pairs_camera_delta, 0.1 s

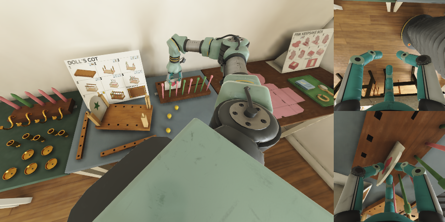R 43 -207 769, 0 58 81, 24 79 -57, 27, tips 0 -22 147, 19 11 147, -19 11 147. L -484 260 161, 0 58 81, 70 -58 42, 38, tips 0 27 147, 23 -14 147, -23 -13 147. Base. Head -46 54. Camera 608, 0 -58 -81

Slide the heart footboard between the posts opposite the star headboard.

R: position x=+0 y=+0 z=+0 grip=-11 thumb thumb_x=+0 thumb_y=+4 thumb_z=+0 index index_x=-4 index_y=-2 index_z=+0 middle middle_x=+5 middle_y=-2 middle_z=+0 | L: position x=+0 y=+0 z=+0 grip=+1 thumb thumb_x=+0 thumb_y=+0 thumb_z=+0 index index_x=+0 index_y=+0 index_z=+0 middle middle_x=+0 middle_y=+0 middle_z=+0 | base forward=+0 left=+0 turn_left=+0.0
